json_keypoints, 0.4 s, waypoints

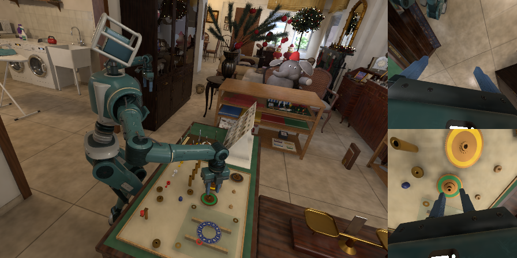R 311 -588 71, 1 1 -100, 99 -16 1, 34. L 300 360 242, -1 0 -100, -9 100 0, 110. Base. Camera -107 -1097 714, 44 76 -47, 89 -46 9
{"right": {"points": [309.0, -588.4, 191.1, 283.8, -583.3, 70.8, 337.3, -592.1, 71.4]}, "left": {"points": [300.5, 360.4, 362.2, 294.1, 424.8, 242.0, 305.4, 295.3, 242.3]}, "base": [0.0, 0.0, 0.000]}

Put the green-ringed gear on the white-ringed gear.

{"right": {"points": [309.6, -588.4, 183.2, 284.6, -583.5, 62.9, 338.1, -592.4, 63.6]}, "left": {"points": [300.3, 360.5, 362.2, 293.9, 424.9, 242.1, 305.3, 295.4, 242.4]}, "base": [-0.2, 0.0, 0.000]}
